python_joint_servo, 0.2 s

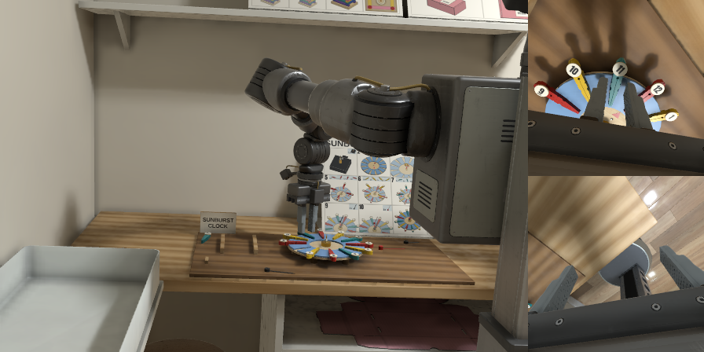R joints 134 43 -118 132 -71 26 -154, 403 -284 258, 0 0 -100, -50 -87 0, 110. L joints 100 30 -122 82 -64 12 -7, 589 303 56, 0 1 -100, 51 -86 -1, 23. Torso joints 708. Camera -963 526 488, 98 -6 -19, -6 -100 5
right.servo_j([2.339, 0.744, -2.062, 2.304, -1.248, 0.448, -2.695])
right.gripper.move(0.110)
left.servo_j([1.738, 0.521, -2.134, 1.431, -1.120, 0.206, -0.126])
left.gripper.move(0.023)
torso.move(0.708)

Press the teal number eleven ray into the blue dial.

left.servo_j([1.728, 0.520, -2.135, 1.427, -1.114, 0.200, -0.127])
